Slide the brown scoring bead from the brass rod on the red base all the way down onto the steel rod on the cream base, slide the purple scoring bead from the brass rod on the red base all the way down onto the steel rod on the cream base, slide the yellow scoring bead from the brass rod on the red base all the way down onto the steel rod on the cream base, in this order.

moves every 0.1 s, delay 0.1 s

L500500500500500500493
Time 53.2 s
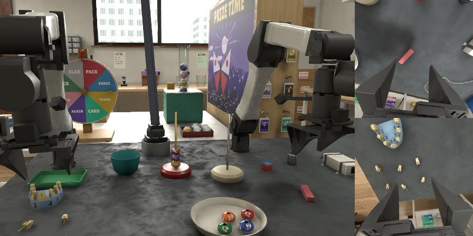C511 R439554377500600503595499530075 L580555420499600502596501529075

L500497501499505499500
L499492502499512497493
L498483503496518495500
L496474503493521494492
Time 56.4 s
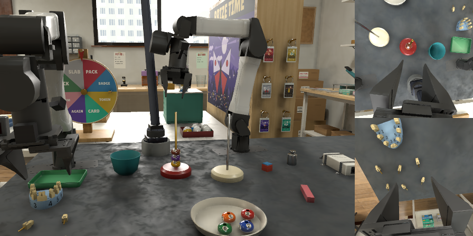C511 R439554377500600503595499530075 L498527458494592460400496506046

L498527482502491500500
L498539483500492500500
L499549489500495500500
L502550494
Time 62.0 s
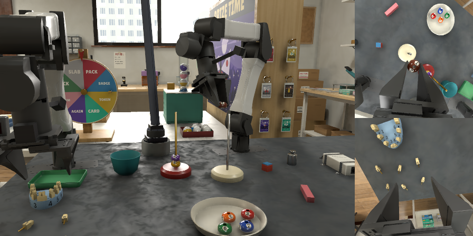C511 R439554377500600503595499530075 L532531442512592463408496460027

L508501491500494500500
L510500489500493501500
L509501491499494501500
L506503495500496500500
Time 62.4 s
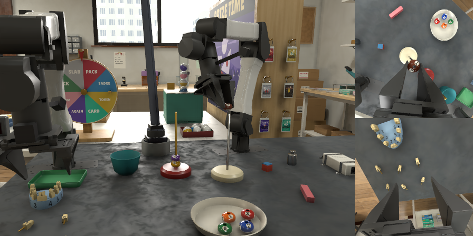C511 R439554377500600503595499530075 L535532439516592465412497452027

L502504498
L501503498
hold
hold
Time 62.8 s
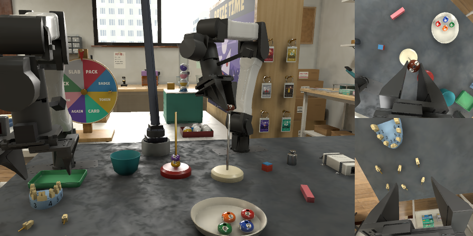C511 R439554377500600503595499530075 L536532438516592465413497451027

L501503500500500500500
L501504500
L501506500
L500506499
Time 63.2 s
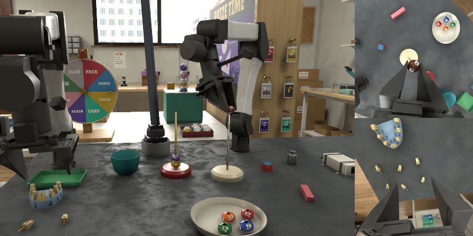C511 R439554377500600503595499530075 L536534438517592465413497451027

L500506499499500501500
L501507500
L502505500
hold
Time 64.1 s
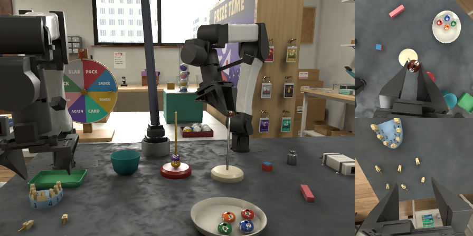C511 R439554377500600503595499530075 L536538438515592465413496452027

L501534499
L501540499
L502545498
L502546498500500499500
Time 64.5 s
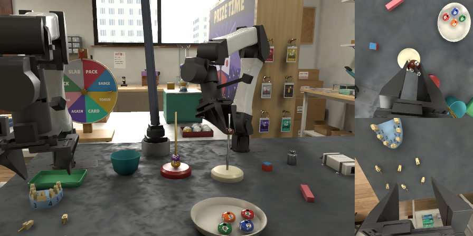C511 R439554377500600503595499530075 L536553438515592464413496452027

L501545499
L500541499
L501535498
L502526498
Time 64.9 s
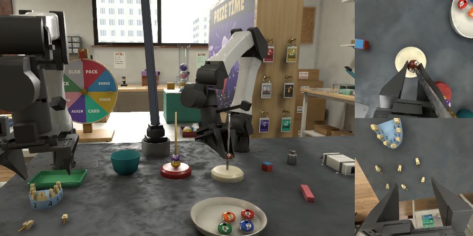C511 R439554377500600503595499530075 L536570438516592465413497452027

L501517499
L501510499
L502505498499500499500
hold
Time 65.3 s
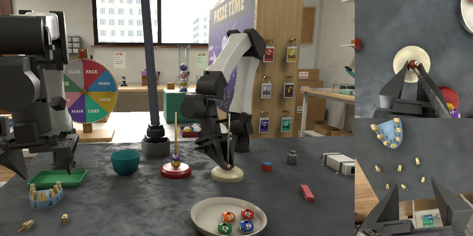C511 R439554377500600503595499530075 L536574438515592465412496452027

hold
L501502499499500499519
hold
hold
hold
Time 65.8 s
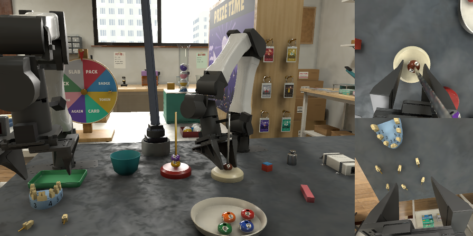C511 R439554377500600503595499530075 L536574438516592465412497452046

L501501499
L501494498499501500500
L501484498
L499469500499502500500
L494459504499504500500
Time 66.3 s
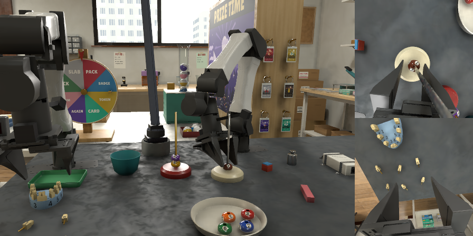C511 R439554377500600503595499530075 L536569438516592465412497453046

L486461517499511500500
L475469530500519500500
L461482533500524500500
L450492526499524500500
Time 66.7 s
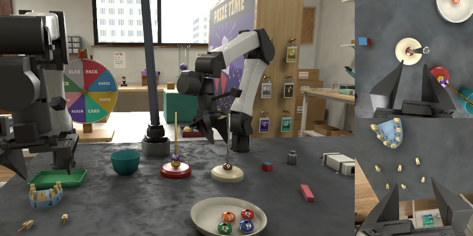C511 R439554377500600503595499530075 L526557447507592461403496475046

L442498520499522500500
L441500514500518500500
L445502506500512501500
L456504498500507501500
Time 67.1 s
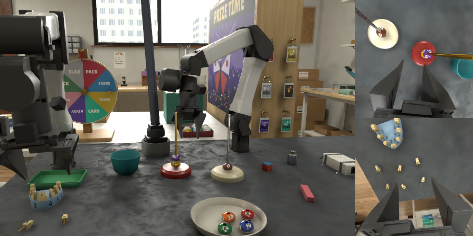C511 R439554377500600503595499530075 L504557453497592461400496499046

L474506491500501500500
L490506487500497500500
L498504491
L499501495
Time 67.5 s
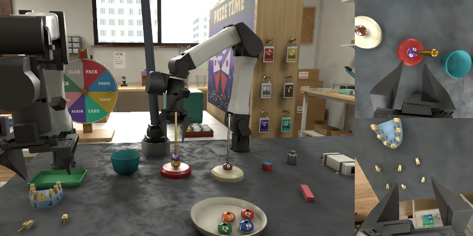C511 R439554377500600503595499530075 L498559450497592461400496498046

hold
hold
L498501495500499501500
L499503491500497500500
L500506486500495500500
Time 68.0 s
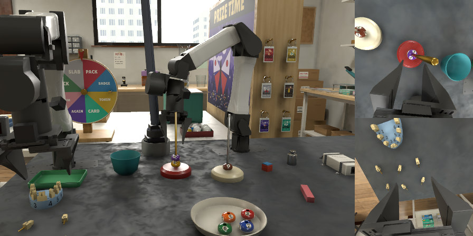C511 R439554377500600503595499530075 L498560448498592461400496496046

L501510483500494500500
L503517486
L503522494500498500500
L502520498
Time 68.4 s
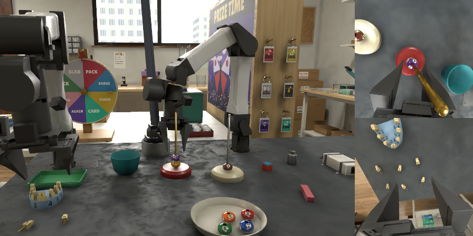C511 R439554377500600503595499530075 L499566443500592461400496491046

L501514500
L500508500
L501505500
hold
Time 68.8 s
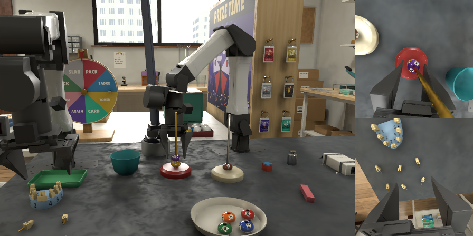C511 R439554377500600503595499530075 L499569443500592461401496491046

L501502500500500500477
hold
hold
hold
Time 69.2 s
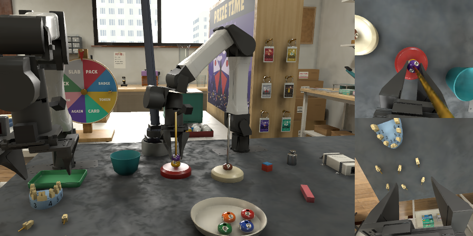C511 R439554377500600503595499530075 L499569443500592460401496491027

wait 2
L500493500
L500484499
L500475499
L499471500
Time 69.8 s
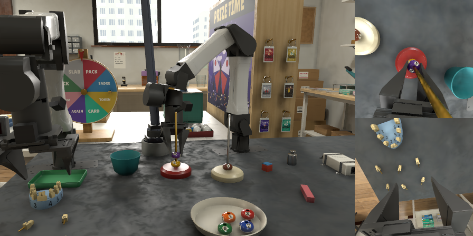C511 R439554377500600503595499530075 L499564443501592461400497491027

L501467500
L501464502
L501460501
L501459500
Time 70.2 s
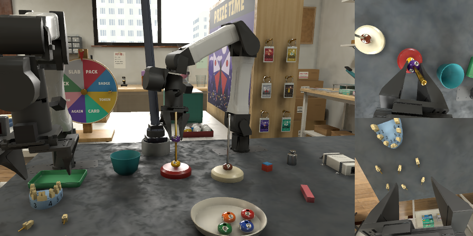C511 R439554377500600503595499530075 L499551443500592461400497491027

L501458500
L500460500
L500462500500499500500
L501467499
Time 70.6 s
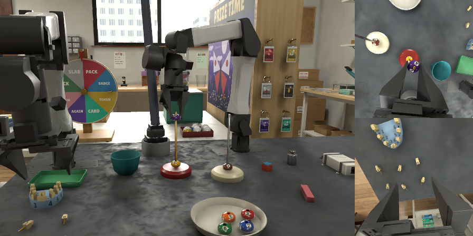C511 R439554377500600503595499530075 L499536443501592461401497490027

L508472498500498500500
L516478499500496500500
L529485496500493500500
L541492494500490500500
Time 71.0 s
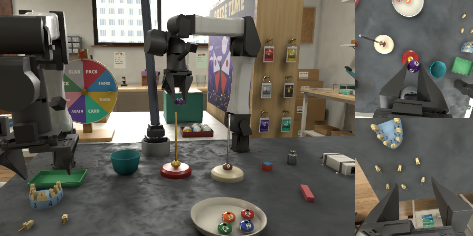C511 R439554377500600503595499530075 L505528442503592461401497485027

L550497494500487500500
L554503496500485500500
L551507496500484500500
L546509494500485500500
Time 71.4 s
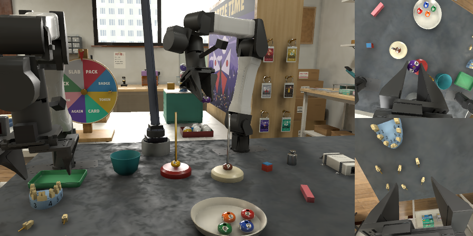C511 R439554377500600503595499530075 L525528439511592462406497466027

L535509495499487500500
L524509497499491501500
L513508499500495500500
L505505499500498500500
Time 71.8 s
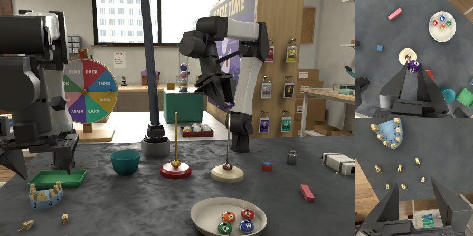C511 R439554377500600503595499530075 L536531438516592464411497454027

L501503499
hold
hold
hold
L501502500
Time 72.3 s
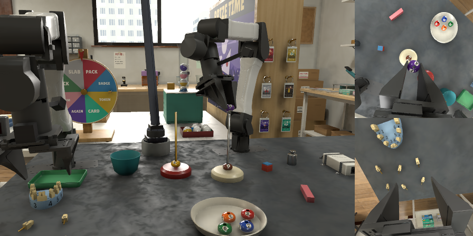C511 R439554377500600503595499530075 L536532438516592464411497454027

L502504500
L501506500
L500507499
L500507499
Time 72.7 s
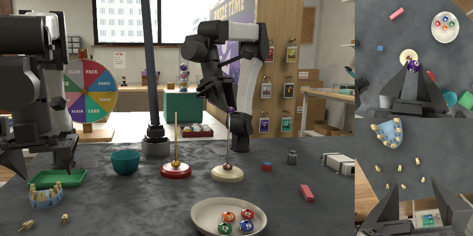C511 R439554377500600503595499530075 L536534438516592464412497453027

L500508499500499500500
L501506500
hold
hold
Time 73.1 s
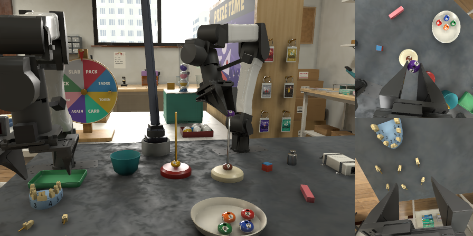C511 R439554377500600503595499530075 L536536438516592464412497453027

hold
L501511499
L500522499
L499532499
L499535499
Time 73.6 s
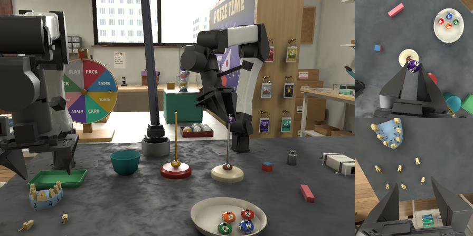C511 R439554377500600503595499530075 L536544437516592465412498453027

L500537499
L501540499
L500540499
L499537500
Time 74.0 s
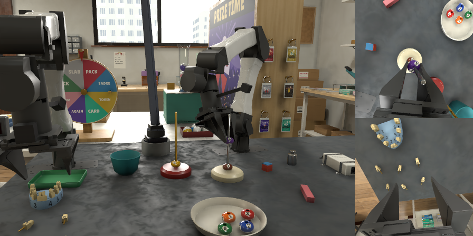C511 R439554377500600503595499530075 L536559438516592464412497453027

L500530500500500500500
L501524500
L501518500
L501512500
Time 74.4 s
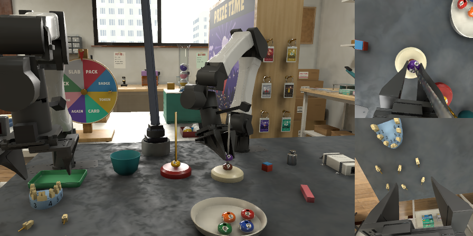C511 R439554377500600503595499530075 L536569438516592464412497453027

L501506500
hold
hold
L501503500501501500519
hold
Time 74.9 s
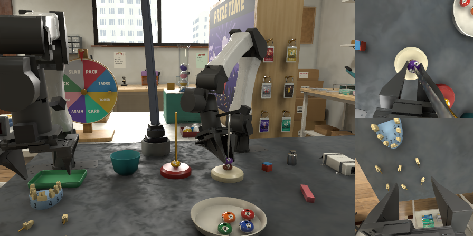C511 R439554377500600503595499530075 L536570437516592464412497453033

L501503500500500500500
L500503501
L500498500
L499490499
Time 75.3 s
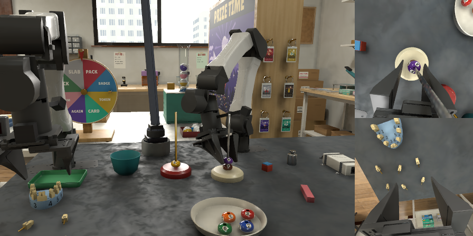C511 R439554377500600503595499530075 L536570438516592464412497453046

L497479501499501501500
L495469505499504501500
L488469515499510501500
L479478528500518500500
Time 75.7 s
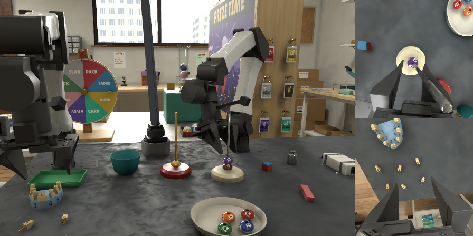C511 R439554377500600503595499530075 L534560440513592463409496459046

L465489534500523499500
L451495528500524500500
L443499519500522501500
L441499512499518501500
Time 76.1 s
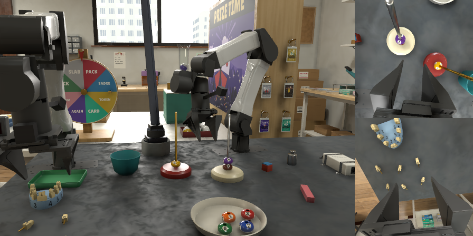C511 R439554377500600503595499531075 L516558451501592461401496489046

L446501506499513501500
L454504500500508500500
L469506494500503500500
L485506490500499500500
